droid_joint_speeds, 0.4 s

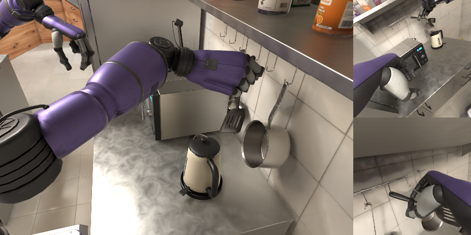R joints 105 10 -96 62 -147 65 -49, 1164 -66 448, 73 34 -60, 58 -76 28, 0, tips 29 62 196, 31 98 198, 12 79 110, -17 75 98, -39 73 89. L joints 133 91 -100 135 96 -74 39, 519 451 350, 0 -18 -98, -98 21 -4, 46, tips 26 -46 218, 41 -118 220, 11 -118 220, -17 -71 116, -37 -68 104. Torso joints 504. Camera 728 -747 829, 20 78 -59, 97 -25 0

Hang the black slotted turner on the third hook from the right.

[-0.06, -0.08, -0.31, 0.07, -0.52, 0.11, 0.80, 1.00, 0.000, 0.000, 0.000, 0.000, 0.000, 0.000, 0.000, 0.000, 0.000, 0.000, 0.000, 0.000, 0.000, 0.000, 0.000, 0.00, 0.00, 0.00, 0.00, 0.00, 0.00, 0.00, 0.73, 0.000, 0.000, 0.000, 0.000, 0.000, 0.000, 0.000, 0.000, 0.000, 0.000, 0.000, 0.000, 0.000, 0.000, 0.000, 0.002]
